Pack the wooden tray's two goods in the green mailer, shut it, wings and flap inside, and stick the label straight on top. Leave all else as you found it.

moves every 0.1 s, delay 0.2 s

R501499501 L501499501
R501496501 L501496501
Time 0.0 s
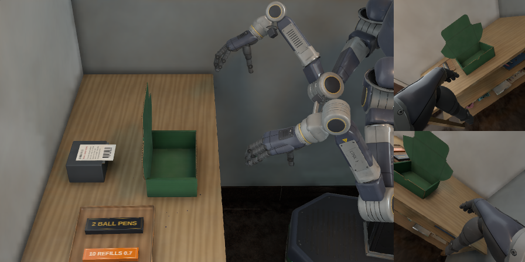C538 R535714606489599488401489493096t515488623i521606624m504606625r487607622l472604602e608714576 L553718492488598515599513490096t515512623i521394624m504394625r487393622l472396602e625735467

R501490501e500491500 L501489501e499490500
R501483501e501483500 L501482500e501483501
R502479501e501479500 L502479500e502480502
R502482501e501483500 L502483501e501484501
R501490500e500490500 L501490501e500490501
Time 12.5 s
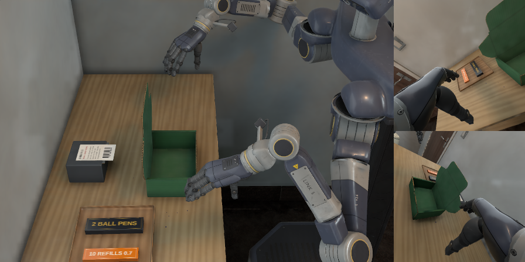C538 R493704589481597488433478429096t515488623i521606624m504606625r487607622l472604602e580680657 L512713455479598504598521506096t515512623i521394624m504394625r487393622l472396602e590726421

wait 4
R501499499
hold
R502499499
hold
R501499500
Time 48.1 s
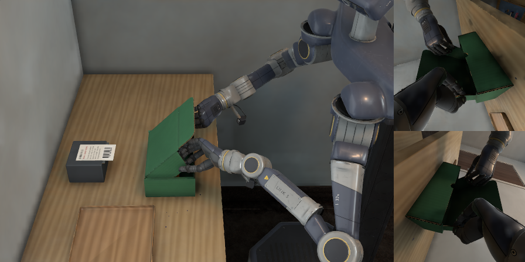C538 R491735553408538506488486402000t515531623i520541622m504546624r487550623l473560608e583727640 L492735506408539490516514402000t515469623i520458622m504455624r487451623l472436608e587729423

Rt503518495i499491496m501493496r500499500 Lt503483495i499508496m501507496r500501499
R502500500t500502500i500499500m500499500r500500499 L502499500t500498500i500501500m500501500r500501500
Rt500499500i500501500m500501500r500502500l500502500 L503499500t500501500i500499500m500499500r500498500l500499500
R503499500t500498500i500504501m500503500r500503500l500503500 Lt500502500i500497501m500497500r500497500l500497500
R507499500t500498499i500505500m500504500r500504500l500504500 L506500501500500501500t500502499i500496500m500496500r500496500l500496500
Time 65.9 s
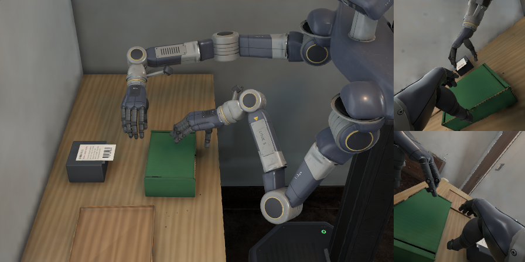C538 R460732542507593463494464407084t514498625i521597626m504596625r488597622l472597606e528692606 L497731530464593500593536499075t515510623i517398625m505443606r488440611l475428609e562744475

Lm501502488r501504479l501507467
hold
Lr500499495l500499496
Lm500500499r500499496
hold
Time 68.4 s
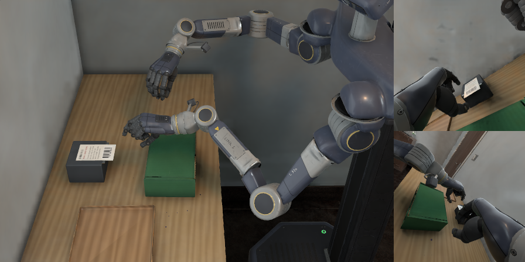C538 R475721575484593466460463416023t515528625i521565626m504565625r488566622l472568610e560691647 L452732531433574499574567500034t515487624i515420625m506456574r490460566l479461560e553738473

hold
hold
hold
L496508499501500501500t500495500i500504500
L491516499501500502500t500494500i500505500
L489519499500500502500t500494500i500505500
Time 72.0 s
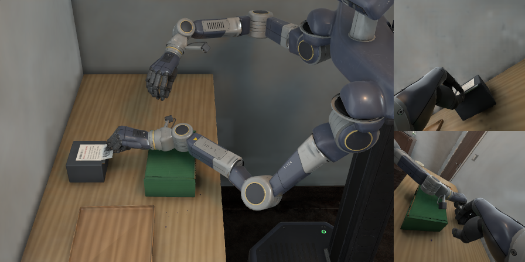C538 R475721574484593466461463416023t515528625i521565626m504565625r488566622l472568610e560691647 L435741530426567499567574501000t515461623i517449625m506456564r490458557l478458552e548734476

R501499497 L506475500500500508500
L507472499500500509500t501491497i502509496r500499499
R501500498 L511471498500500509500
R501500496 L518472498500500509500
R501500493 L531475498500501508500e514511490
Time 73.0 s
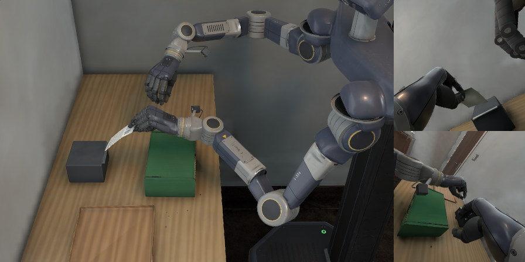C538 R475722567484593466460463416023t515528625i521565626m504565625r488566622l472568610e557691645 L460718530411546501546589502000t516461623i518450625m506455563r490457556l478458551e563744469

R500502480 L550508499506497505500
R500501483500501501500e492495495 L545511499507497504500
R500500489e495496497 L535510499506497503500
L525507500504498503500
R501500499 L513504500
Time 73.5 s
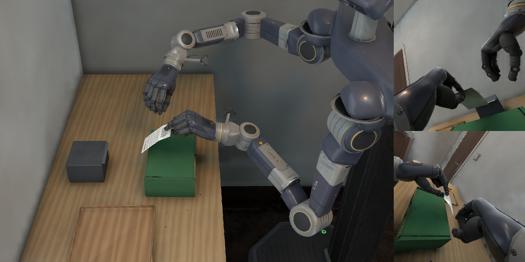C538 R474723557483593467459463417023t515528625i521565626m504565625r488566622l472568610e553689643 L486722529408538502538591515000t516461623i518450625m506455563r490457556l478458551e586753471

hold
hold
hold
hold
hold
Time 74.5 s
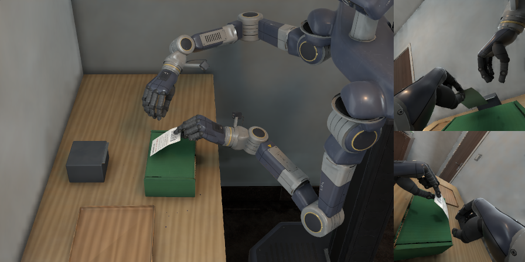C538 R473726549484593466460462416023t515528625i521565626m504565625r488566622l472568610e549691639 L489726529407537501537592516000t516461623i518450625m506455563r490457556l478458551e592754472

R499508476e487500487 L504509500500499500500
R500507477e487499487 L504508500
R501506477500500500500 L504507499
R501505478 L504509499
R501505479 L505509500
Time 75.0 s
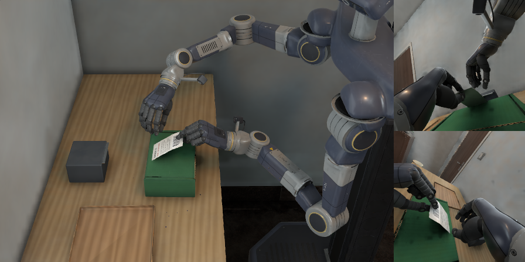C538 R472731536484593466460463416023t515528625i521565626m504565625r488566622l472568610e542690633 L491731529407537500537592517000t516461623i518450625m506455563r490457556l478458551e596754473

R501506481 L505509500
R501507483 L505510499
R501508486 L505510499
R501510489 L505509499
R501510493 L504507500
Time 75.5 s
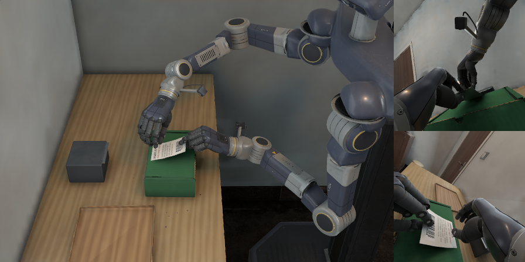C538 R472735527484593466460463416023t515528625i521565626m504565625r488566622l472568610e538691627 L493737529407537500537591517000t516461623i518450625m506455563r490457556l478458551e601755474

R501510497e498504496 L503504500
R501510499 L502503499t503491497
R501509499 L502503499
R501505499
R501504499
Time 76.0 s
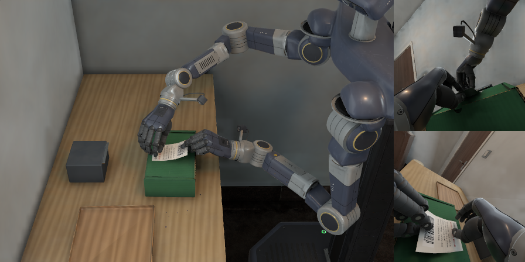C538 R472740526484593466460462416021t515530624i521565626m504565625r488566622l472568610e538694625 L494739529407537500537591517000t516461623i518450625m506455563r490457556l478458551e604754475

hold
hold
R501504499t500497501 Lt501495498i500505498
L502498500t500501500i500501500
R501505499t500496501 L502497500t500502500i500499500
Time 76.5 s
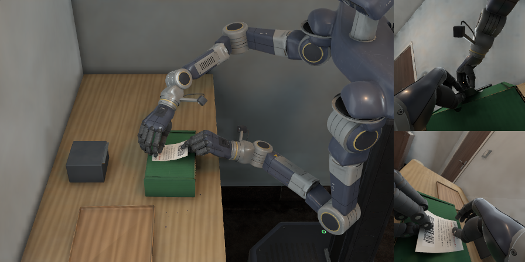C538 R472740526484593466460462416020t515531624i521565626m504565625r488566622l472568610e538694625 L494739529407537500537591517000t516461623i518450625m506455563r490457556l478458551e604754475

R501506499 L502497499t500503500i500497500
Rt499495501 L503498499t501503500i500495500
R502506498t499494501 L503498499t500504500i499491500m500501503r500501502l500501501
L503498500t500505500i499492501m500503504r500504503l500502505
Rt498493501 L504499500t500505500i499494501m500500505r500501505l500501504
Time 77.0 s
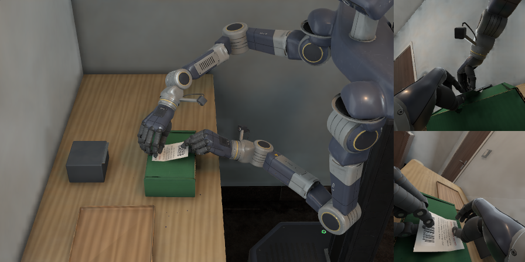C538 R472740526484593466460462416019t516531624i521565626m504565625r488566622l472568610e538694625 L494738529407537500537592517003t515468624i517444625m506456564r490458557l478459551e604754475

Rt498492501 L504499499i499497501m500500504r500501504l501502504
Rt497492501 L505499499t500502500i499498500m500500503r500499505l501501504
Li499499500m500500502r500501505l501501504
Rt496491502 L505499500m500500502
Lt499500500m500500502r500500502
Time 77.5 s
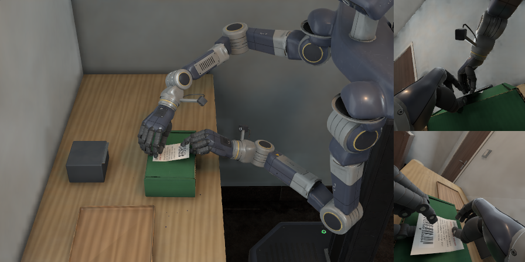C538 R472740526484593466460462416020t516530623i521565626m504565625r488566622l472568610e537694625 L495738529407537500537592517009t516472624i516439626m506457570r490460564l479461558e606754476

Rt496491502 L505500500m500500502r500500501l500500501
Rt496490502 L505500500m500500502r500500501
L505499500m500500502
Rt495490502 Lt499500500m500500502
L504499501t499499500
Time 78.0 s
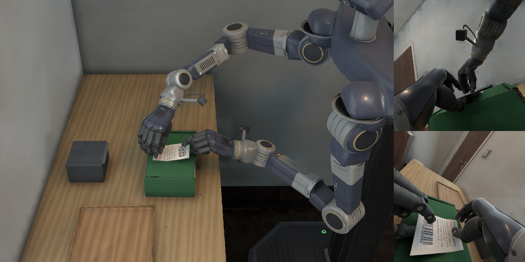C538 R472740526484593466460462416021t516530624i521565626m504565625r488566622l472568610e537694625 L496738529407537500537592517009t515472625i516438626m506457573r490460566l479461560e607754476

Rt495489502
Rt495489501 L504500500t500498499
Lt500498499
hold
Rt495489501 L503499500
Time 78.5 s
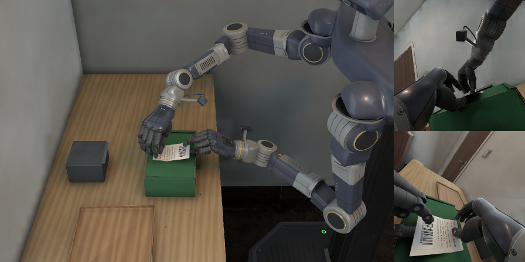C538 R472740526484593466460462416021t516529624i521565626m504565625r488566622l472568610e537694625 L497738529407537500537592517009t515471624i516438626m506457574r490460566l479461560e608754477

L503499500
Rt495488502 L503499500
L503499500t500499500
L501500499t501498500
hold
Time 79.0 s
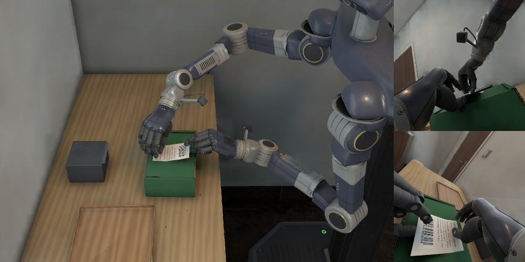C538 R472740525484593466460462416021t515529624i521565626m504565625r488566622l472568610e537694625 L498738529407537500537592517007t514470624i516438626m506457574r490460566l479461560e609754477

hold
Rt495487501
hold
hold
L499501500
hold
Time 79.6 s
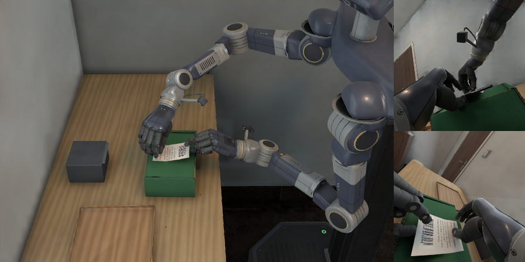C538 R472740525484593466460462417022t515529624i521565626m504565625r488566622l472568610e537694625 L498738529407537500537591517006t515468624i516438626m506457574r490460566l479461560e609754477

hold
Rt495487501
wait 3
Le498500497
Rt496486502 Le496500495
hold
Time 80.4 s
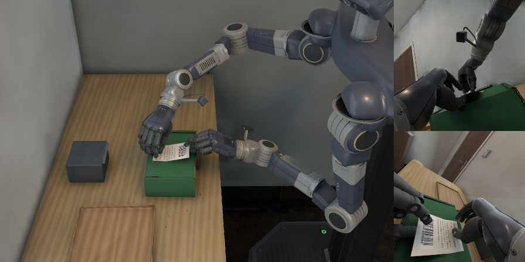C538 R472740525484593466460462417022t515529624i521565626m504565625r488566622l472568610e537694625 L498738529407537500537591517006t515468624i516438626m506457574r490460566l479461560e608754476

L500500499e497500497
Rt496487501 Le497500496
hold
hold
Le497501497
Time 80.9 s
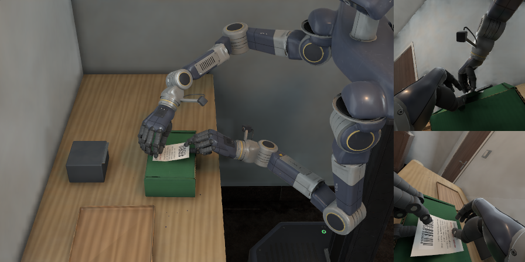C538 R472740525484593466460462417022t515528624i521565626m504565625r488566622l472568610e537694625 L498738529407537500537592517006t515468624i516438626m506457574r490460566l479461560e607754475

hold
L502499501
R500506502 L503499499
R499503502 L506500500
R498500501 L508500500
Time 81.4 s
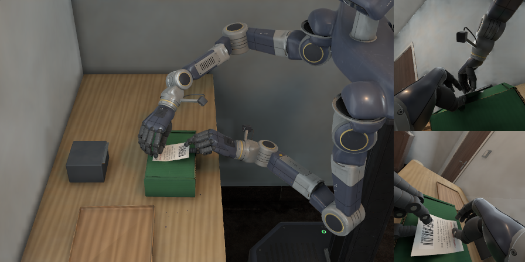C538 R472740525484593466460462417022t515529624i521565626m504565625r488566622l472568610e537694625 L498738529407537500537591517006t515468624i516438626m506457574r490460566l479461560e606754474

R496496501t495488502 L513499498
R494495501 L519496495
R494499501t497495501 L524491487
R496504501t499500500 L525486477499501499500e534490486
R503507500t500503500 L520482465497502497500e541486485
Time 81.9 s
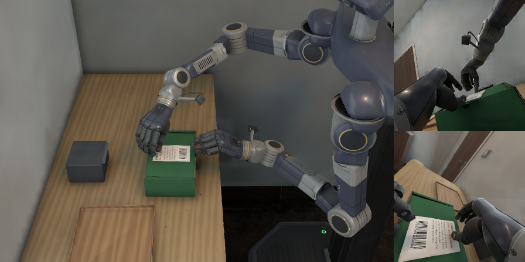C538 R469738526484593466460463416032t512518626i521565626m504565625r488566622l472568610e537694624 L506736526407538500537591517006t515468624i516438626m506457574r490460566l479461560e615753471

R509509499t499504499 L513482456496502495500
R515508499t501504499 L508482450495502494500
R520507498t504503500e505495509 L506482450494503493500
R522505497t506500501 L505484457495503494500
R521504499t507498501 L506485464496502495500
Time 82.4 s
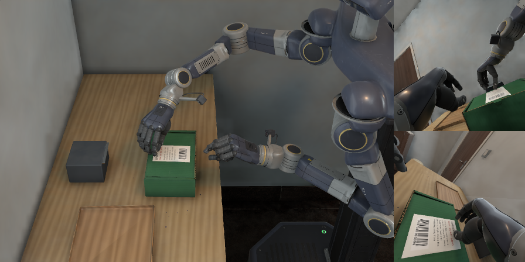C538 R473740526484593466460463416023t509528624i521565626m504565625r488566622l472568610e538693626 L513728506411546501545589509006t515468624i516438626m506457574r490460566l479461560e638743467

R521503500t507496501 L505487470496502496500e512491501
R522503500t506495501 L504489475497502497500e504495487
R523502499t504494501 L502494484
R523502499 L501498493
R522502500t502493502
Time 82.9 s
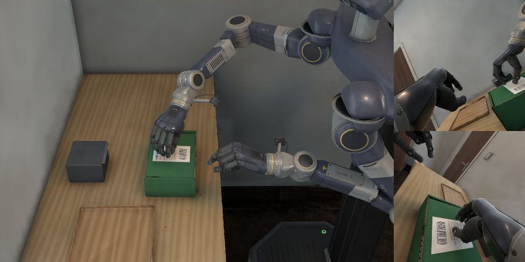C538 R485740526484593466460462416020t517531624i521565626m504565625r488566622l472568610e541688631 L516721488415553501553585500006t515468624i516438626m506457574r490460566l479461560e645738465

R521502500t501493502
R516502500t500493502e500486501
Rt500493501
Rt500493501
Rt500493501
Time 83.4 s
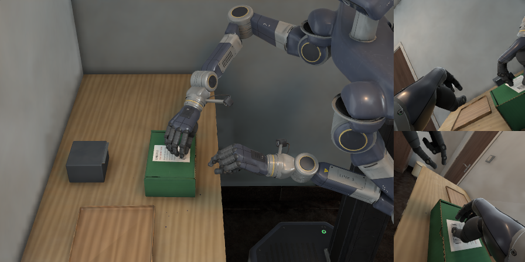C538 R493740526483593466460462416021t516530624i521565626m504565625r488566622l472568610e542681633 L516721488415553501553585500006t515468624i516438626m506457574r490460566l479461560e645738465

Rt500493501
hold
Rt500492501 L501499500
L502499501
Rt499492501
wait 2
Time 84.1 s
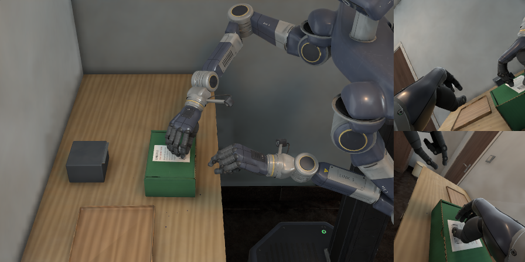C538 R493740526484593466460462416021t516529624i521565626m504565625r488566622l472568610e542681633 L516721488415553501553585500006t515468624i516438626m506457574r490460566l479461560e645738465

R502491503t500487501i500505500m500505500r500506500l500505499 Lt500505501i500494500
R502480506t500476501i500514500m500514500r500511500l501513500 Lt500514501i500486500
R502473512500502500500t500478499i500520500m500515500r500517500l500518500 Lt500520500i500480500
R502472520501504501500t500489499m500516500l501513500e514477513 Li499485500
R502476531501506501500t500498500m500509500r500511500e523476520
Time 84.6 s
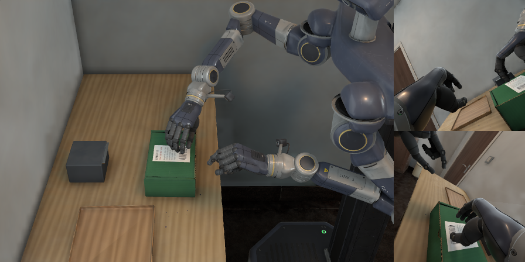C538 R493733529484593466459463417054t515509625i521578626m504577626r488576622l472580610e544677636 L516721488415553501553585500024t515480625i516426626m506457574r490460566l479461560e645738465

R502482541501509501500t500502500l500503500
R502485545501510501500t500502500r500503500l500503500
R502486546501510502500
R502487546502510501500e539496522
R502487544502510501500e538500519
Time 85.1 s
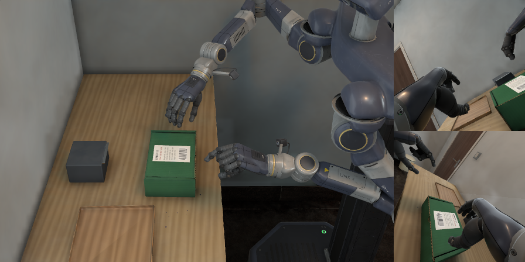C538 R493723551476593471447463424064t515507624i521586626m504586626r487587622l473589609e561667648 L516721488415553501553585500037t515489624i515418626m506457574r490460566l479461560e645738465

R502488540501509501500e535499515
R502489535501508501500e531497511
R501492527501506501500e523498507
R501494519501505501500e516499504
R501496510e509499502
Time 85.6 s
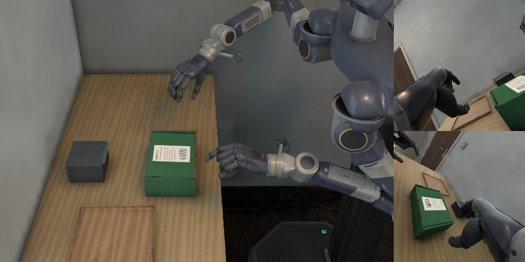C538 R494717572470593477436463432064t515507624i521586626m504586626r487587622l473589609e579666655 L516721488415553501553585500037t515489624i515418626m506457574r490460566l479461560e645738465

L501500499
hold
hold
hold
hold
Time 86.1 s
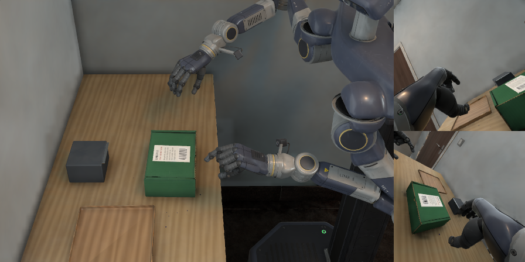C538 R494717574469593479435463434064t515507624i521586626m504586626r487587622l473589609e581666656 L516721488415553501553585500037t515489624i515418626m506457574r490460566l479461560e645738465

hold
hold
hold
hold
hold
